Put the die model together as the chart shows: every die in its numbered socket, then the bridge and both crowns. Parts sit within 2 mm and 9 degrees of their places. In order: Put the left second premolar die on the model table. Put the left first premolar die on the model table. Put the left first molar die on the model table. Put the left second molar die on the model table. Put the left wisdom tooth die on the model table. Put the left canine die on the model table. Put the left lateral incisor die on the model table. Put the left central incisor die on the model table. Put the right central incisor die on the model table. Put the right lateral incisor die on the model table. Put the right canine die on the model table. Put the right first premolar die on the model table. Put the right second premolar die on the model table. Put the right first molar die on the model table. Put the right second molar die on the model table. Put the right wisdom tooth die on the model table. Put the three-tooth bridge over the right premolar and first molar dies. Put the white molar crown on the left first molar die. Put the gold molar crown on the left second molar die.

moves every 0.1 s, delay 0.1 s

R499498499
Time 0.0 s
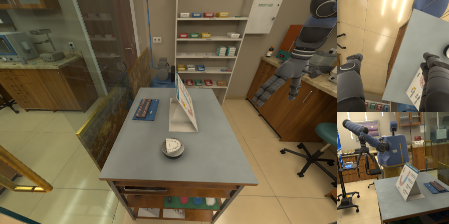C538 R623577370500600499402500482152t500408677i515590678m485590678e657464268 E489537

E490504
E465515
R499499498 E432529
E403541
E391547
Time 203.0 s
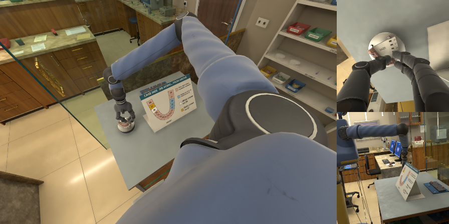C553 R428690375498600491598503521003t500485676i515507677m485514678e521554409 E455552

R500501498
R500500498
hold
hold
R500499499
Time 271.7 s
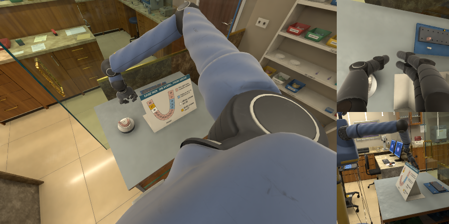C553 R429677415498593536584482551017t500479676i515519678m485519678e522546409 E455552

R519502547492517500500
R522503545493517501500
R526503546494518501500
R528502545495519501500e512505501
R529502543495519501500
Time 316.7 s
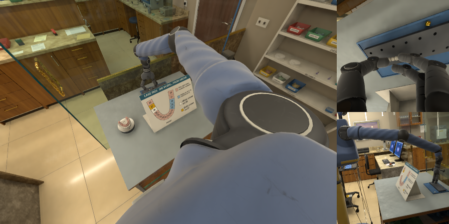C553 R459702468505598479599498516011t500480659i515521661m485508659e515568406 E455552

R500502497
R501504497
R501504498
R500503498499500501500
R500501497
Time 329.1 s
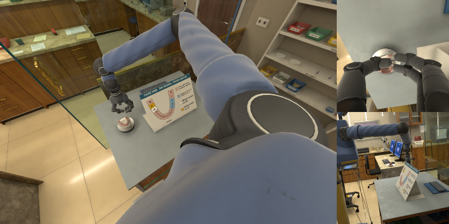C553 R424680387503600502593496535003t500486658i515512660m485511660e517550408 E455552

R507508481500494500500
R505509486499496500500
R503508490
R502507495
R501504497
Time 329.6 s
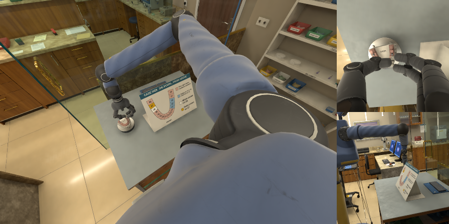C553 R427684379503600502589496545003t500486658i515512660m485511660e517553408 E455552

R500501498
hold
R500499499501500500500
hold
hold
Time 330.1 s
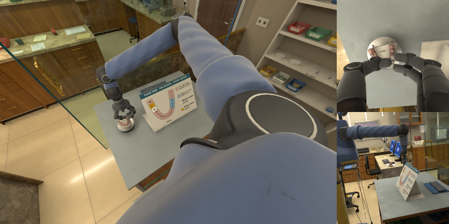C553 R427686379503600502589496544003t500486658i515512660m485511660e517554408 E455552

R500498498
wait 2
R500500499
R500502498500501500500
R500505498
R499506498500502500500
R499506499
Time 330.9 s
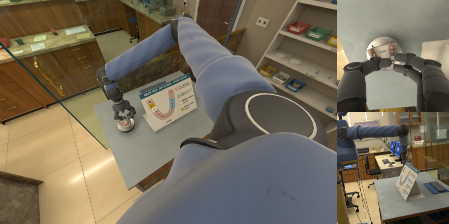C553 R427688379503600502590496543003t500486658i515512660m485511660e516555408 E455552

R500505498
R500503498
R500501498
hold
hold
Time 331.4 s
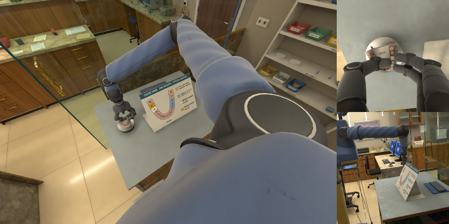C553 R427690379503600502590496542003t500486658i515512660m485511660e516557408 E455552

R500499499
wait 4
R501499498
R501501498500499500500
R501502498
R500502499
R500502499
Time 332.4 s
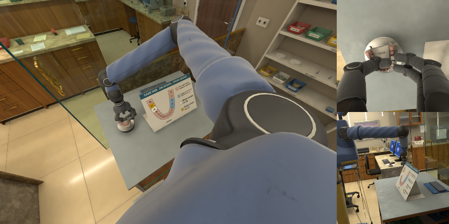C553 R427691379503600502590496543003t500486658i515512660m485511660e516557408 E455552

hold
R500500498
hold
hold
hold
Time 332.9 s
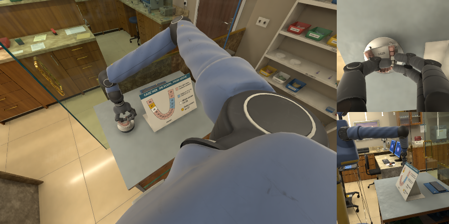C553 R427692379503600502590496543003t500486658i515512660m485511660e516558408 E455552

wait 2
R500499499t500501500i500499500m500499500
Rt500500501i500499500m500499500
Rt500498500i500502500m500502500
Rt500497500i500503500m500503500
Rt500496499i500505500m500505500
Rt500497500m500505500
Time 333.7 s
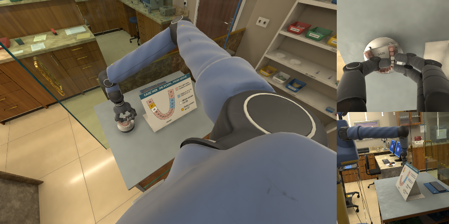C553 R427692379503600502590496543006t500484658i515513660m485512660e516558408 E455552

Ri500503500m500504500
hold
hold
hold
R500494498t500502500i500499500m500499500
R500489498t500504499i500498499m500498499
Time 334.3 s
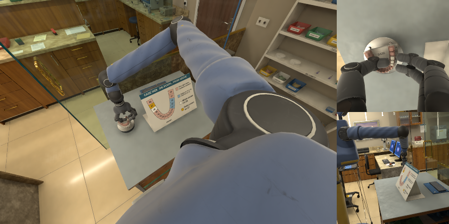C553 R427692379503600502590496543013t500481658i515517660m485517660e516558408 E455552

R500480500t500502500i500499500m500499500
R499475502t500500501
R496474510
R494477519501501500500t500499500
R491482531502502500500e500488501
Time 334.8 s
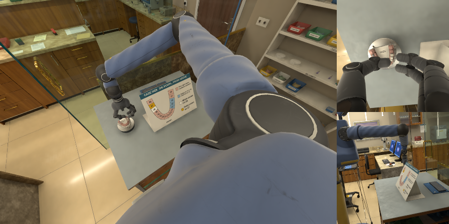C553 R427683381503600502590497543010t500483659i515516660m485516660e518553408 E455552

R488487541502503500500e497490501
R485492548503504499500
R485496552504505499500
R485500551504504500500
R486500550504504500500
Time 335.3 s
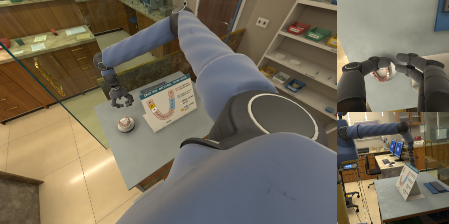C553 R420679403504600505593494538011t500483658i515516660m485516660e515549408 E455552

R489502547504504500500
R493502544504503500500
R498503541504503500500
R503503539503503500500
R508503536503503500500e497503500
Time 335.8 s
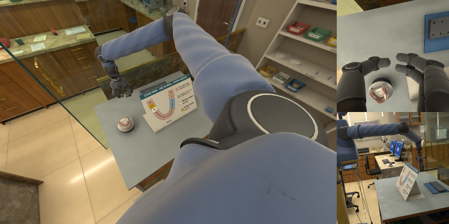C553 R416680428505599510595492531011t500483658i515516660m485516660e510551407 E455552

R512503534503503500500e500503500
R518503532504503500500e505503502
R523503530503503500500
R528505529503503500500
R530504527503503500500
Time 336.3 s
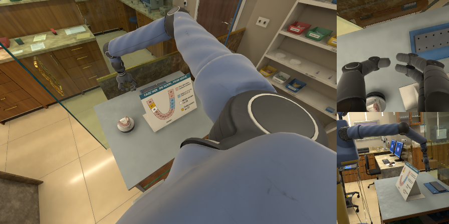C553 R424682447506599513596490525011t500483658i515516660m485516660e513550407 E455552

R537504526504503499500
R541504524503503499500
R547504522503504499500
R551505521504505499500
R554505518504505499500
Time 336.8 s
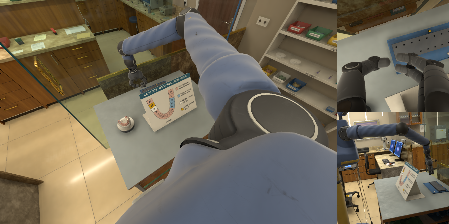C553 R443685461508598517597488519011t500483658i515516660m485516660e526551409 E455552

R554505516503504499500
R555505516503504499500e534501500
R553506515503504499500
R550506514503504499500
R549507513503504498500
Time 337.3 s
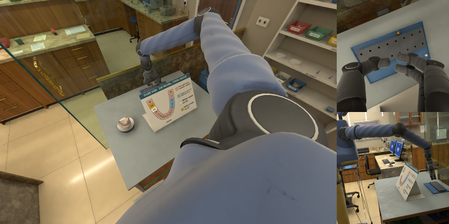C553 R471689470511597522598486511011t500483658i515516660m485516660e546551409 E455552

R544506512503504498500
R540507510503503499500
R535507510502503499500
R531507508
R525508506501502499500
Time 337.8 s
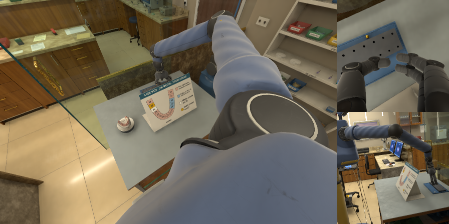C553 R494693477515596525599483504011t500483658i515516660m485516660e560553407 E455552

R522509505
R516508503
R511507502501500500500
R505505500
R502503499
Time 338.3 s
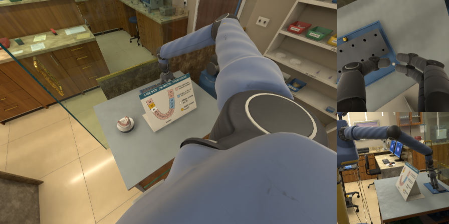C553 R504699480516595526598483502011t500483658i515516660m485516660e565556406 E455552

hold
R500499498e494500501
hold
hold
hold
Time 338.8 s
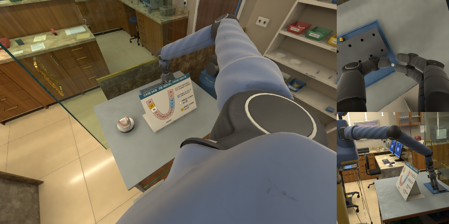C553 R504700481516595526598483502011t500483658i515516660m485516660e565556407 E455552

hold
R501500497
R502502496
R504504494500499500500
R504506493
R503508495500498500500
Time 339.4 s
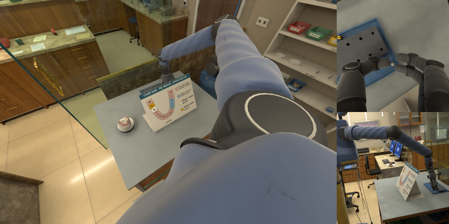C553 R505702480516595526598483502011t500483658i515516660m485516660e566556406 E455552

R501508497
R500507498
R500505498
R500503498
hold
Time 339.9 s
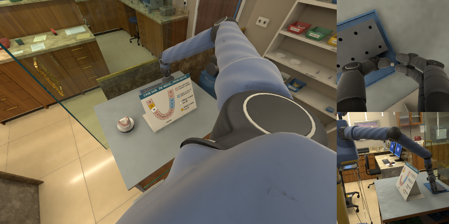C553 R506707478516595526598482504011t500483658i515516660m485516660e565559406 E455552

R500499498
hold
hold
R500498499
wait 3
R500499498t500504500i500496500m500496500
Rt500505500i500495500m500495500
hold
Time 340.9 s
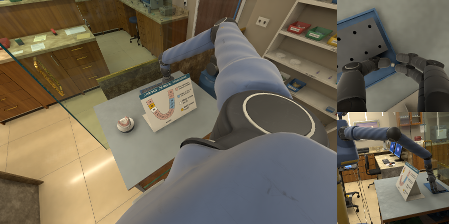C553 R506707478516595526598483504010t500484658i515516660m485516660e565559406 E455552

Rt500504500i500495500m500495500
Rt500503500i500495500m500495500
Rt500498500i500495500m500499500
Rt500500499i500500499
Rt500502498i500501499m500497498
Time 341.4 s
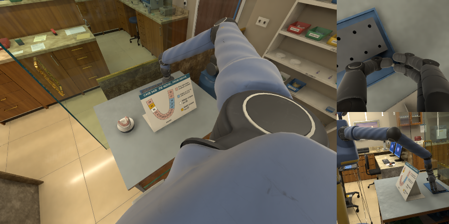C553 R506707479516595526598482504000t500488659i515508660m485513661e565559407 E455552

R500499499501500501500t500504498i500500499m500496498
Rm500496499
Rt500503499
hold
hold
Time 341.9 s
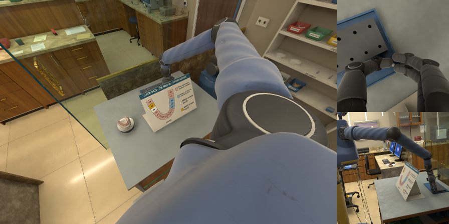C553 R506707479515595527598483504000t500488658i515508659m485513660e566559406 E455552

R500498499
R500496499
R500493499
R500490498
R500485497t500502499i500501501m500497499
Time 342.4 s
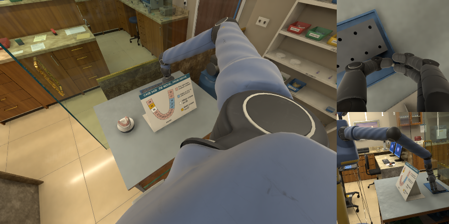C553 R506706479515595527598483504000t500488659i515508659m485513661e566559406 E455552

R499480497
R494475495500499500500
R488474490499497500500
R480475484498494500500
R474478479498491501500
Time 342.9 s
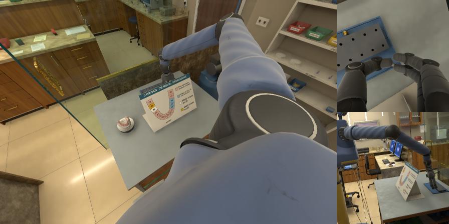C553 R504697477514595527598484506000t500488659i515508660m485513661e569554406 E455552

R467481474497489501500m500496498e494492502
R462483470497487501500e489492503
R458486467497486501500i500499500e485494504
R456488466496485502500e485497503
R456490465496485502500e480497505
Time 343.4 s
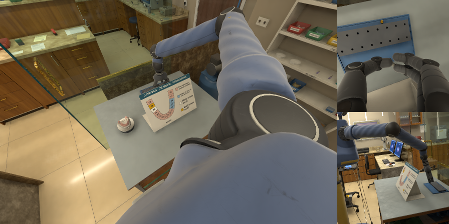C553 R486688463507597525595486527000t500488659i515508660m485513661e567549406 E455552

R456492465497485501500
R455493465498485501500
R456494464498485501500
R457494463498486500500
R458494462498486500500e470497503
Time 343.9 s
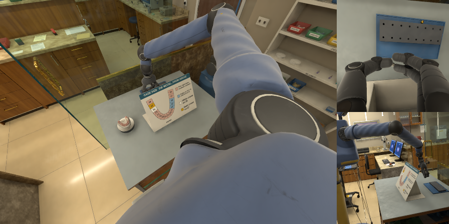C553 R462684446499598521584490553000t500488659i515508660m485513661e556547408 E455552

R458493460499485501500
R460493460500485501500
R462494457500485501500
R463495457501485501500
R465494454501485502500e475497500
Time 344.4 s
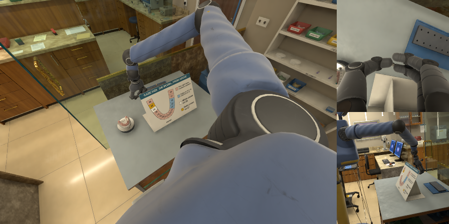C553 R439682424492598519565491575000t500488659i515508660m485513661e539545410 E455552

R468494453501485502500
R472494452501486502500
R476495451501486502500
R481495454502487502500
R485496456502488502500
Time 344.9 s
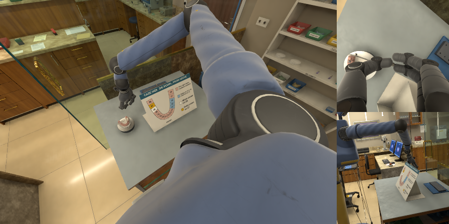C553 R424680402485597519546490588000t500488659i515508660m485513661e530544409 E455552

R487498459501489503500e489501499
R488499463501490503500e489501499
R490500467501492502500e489504499
R491502470500493501500
R492505474500495501500
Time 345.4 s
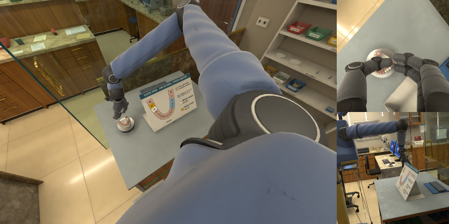C553 R417679382478596518529488595000t500488659i515508660m485513661e521544409 E455552

R493506479500496501500
R495508485
R497508489500499501500
R499507493
R500504497
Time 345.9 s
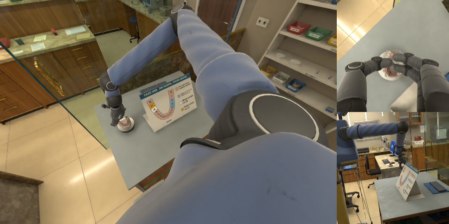C553 R414684373476595517523489597000t500488659i515508660m485513661e516548408 E455552

R500501498
hold
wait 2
R500499499
hold
hold
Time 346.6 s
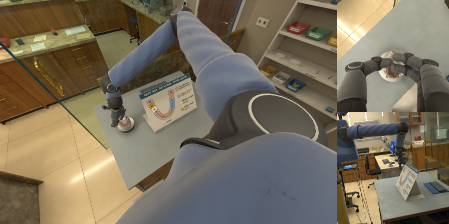C553 R414685373475595517523489597000t500488659i515508660m485513661e516549408 E455552

hold
R499500498
R499502497
R499504497500499500500
R500506498500498500500
R500506498
R500505498
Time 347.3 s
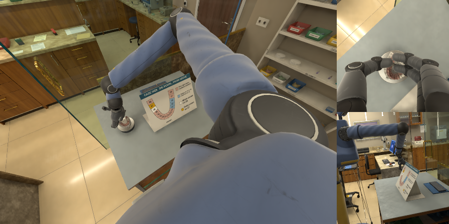C553 R414687372475595516522489597000t500488659i515508660m485513661e515551408 E455552

R500503498
R500501499
hold
hold
hold
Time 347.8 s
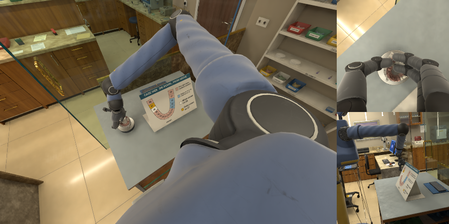C553 R414690372475595516521489597000t500488659i515508660m485513661e515552408 E455552

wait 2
R500500498
R500501497
R500502497
R501503498
hold
R500501498
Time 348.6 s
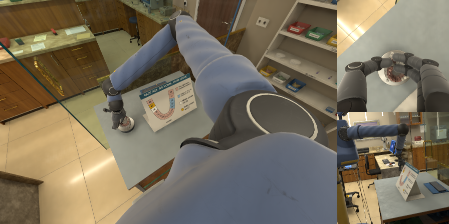C553 R414691372475595516521489597000t500488659i515508660m485512661e515553408 E455552

R500500498
hold
hold
hold
hold
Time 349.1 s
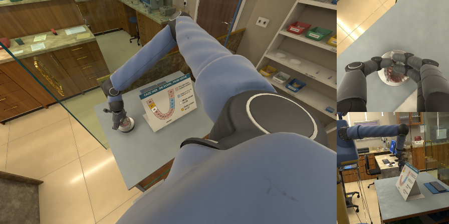C553 R414692372475595516521489597000t500488659i515508660m485512661e515554408 E455552

Rt500501499m500498499
Rt500499500m500499500
Rt500498500i500502500m500502500
Rt500497500i500503500m500503500
Rt500495500i500508500m500506500
Rm500503500
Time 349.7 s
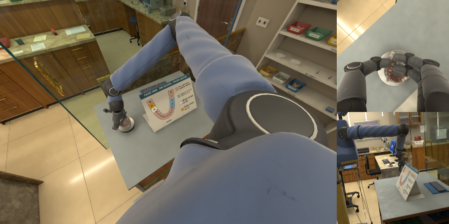C553 R414692372475595516521489597004t500485659i515510660m485514661e515554408 E455552

hold
hold
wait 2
R500494499t500503499m500498499
R500489499t500504498i500498499m500497498
R500482499t500502499i500499500m500499499
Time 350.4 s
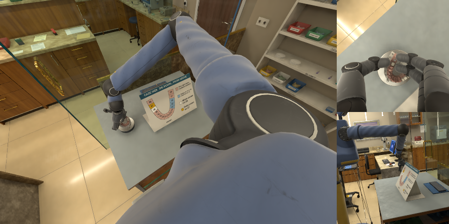C553 R414691372475595516521489597011t500483659i515516660m485516661e515553408 E455552

R500477501500502499500t500502499m500498499e501485501
R502475507500507499500i500499500e501483501
R504478513500512499500
R507483522499521499500t500498502i500500501m500500501
R508488529498529498500
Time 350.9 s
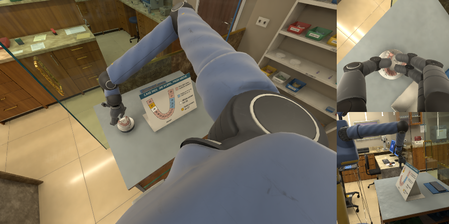C552 R415680375477596518530489595005t500486657i515514659m485514659e517546408 E455552

R510493535497535498500t500498501
R510496540497540498500e495498499
R512499543497544498500
R512501542497544499500
R513503543497544499500
